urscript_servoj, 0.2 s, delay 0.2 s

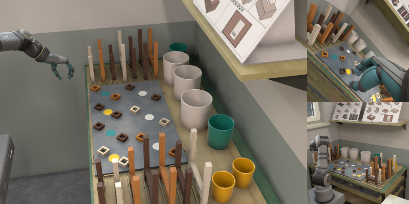R joints -17 18 47 101 -62 59 92, 395 336 203, 10 0 -99, 99 -2 10, 24, tips 13 21 105, 20 58 106, 5 58 105. Torso joints 509. Base. Camera 513 -876 929, 16 79 -59, 98 -20 -1
servoj([-0.2921, 0.3216, 0.8231, 1.7649, -1.0890, 1.0385, 1.6065])
rq_move(178)
set_thumb([0.013, 0.021, 0.105])
set_index([0.020, 0.058, 0.106])
set_middle([0.005, 0.058, 0.105])
set_torso([0.509])
set_base([0.000, 0.000, 0.0000])

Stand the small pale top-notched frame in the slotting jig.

servoj([-0.2937, 0.3239, 0.8227, 1.7631, -1.0900, 1.0401, 1.6064])
rq_move(180)
set_index([0.020, 0.057, 0.106])
set_base([0.026, 0.077, 0.0001])
